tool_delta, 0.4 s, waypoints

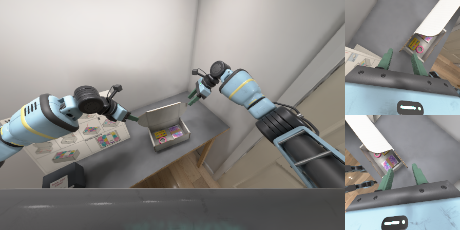R 101 416 503, -55 83 3, 7 1 100, 50. L -198 415 378, 36 84 42, 77 -1 -64, 50. Base. Head 0 47. Camera 619, 0 73 68, 100 0 0

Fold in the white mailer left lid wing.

R497504545498500502500 L500501547502500499500 B500500500
